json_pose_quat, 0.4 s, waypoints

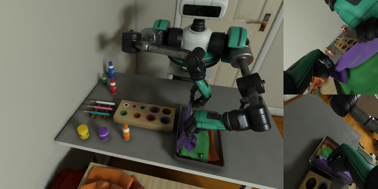R 467 45 125, 1 -35 -94, -5 94 -35, 0, tips 16 45 122, 22 57 125, 4 55 124, -13 51 121, -28 53 109. L 645 56 124, 1 -34 -94, 13 93 -34, 0, tips 16 -42 123, 21 -55 126, 4 -54 125, -13 -49 122, -28 -51 109. Base. Camera 1112 10 630, -75 -24 -61, -31 95 1
{"right": {"position": [0.467, 0.045, 0.125], "rotation": [0.002, -0.028, 0.984, -0.177], "gripper": 0.000, "thumb": [0.016, 0.045, 0.122], "index": [0.022, 0.057, 0.125], "middle": [0.004, 0.055, 0.124], "ring": [-0.013, 0.051, 0.121], "little": [-0.028, 0.053, 0.109]}, "left": {"position": [0.645, 0.056, 0.124], "rotation": [0.018, 0.062, 0.983, -0.174], "gripper": 0.000, "thumb": [0.016, -0.042, 0.123], "index": [0.021, -0.055, 0.126], "middle": [0.004, -0.054, 0.125], "ring": [-0.013, -0.049, 0.122], "little": [-0.028, -0.051, 0.109]}, "base": [0.000, 0.000, 0.000]}

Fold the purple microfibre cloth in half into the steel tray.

{"right": {"position": [0.465, 0.066, 0.097], "rotation": [0.003, -0.028, 0.984, -0.176], "thumb": [0.017, 0.057, 0.117], "index": [0.021, 0.046, 0.121], "middle": [0.004, 0.052, 0.123], "ring": [-0.013, 0.052, 0.121], "little": [-0.028, 0.054, 0.109]}, "left": {"position": [0.643, 0.076, 0.097], "thumb": [0.017, -0.058, 0.117], "index": [0.020, -0.043, 0.121], "middle": [0.005, -0.051, 0.123], "ring": [-0.013, -0.050, 0.122]}}
